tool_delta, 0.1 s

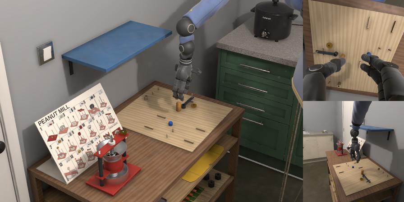R 143 1174 2066, -6 100 5, -46 2 -89, 43, tips 0 -34 176, 15 32 178, -15 32 178. Base. Camera 2129, -1 51 86, 100 1 0

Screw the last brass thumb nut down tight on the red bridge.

R507439522500502505501t500500500i500500500m500500500 B500500500
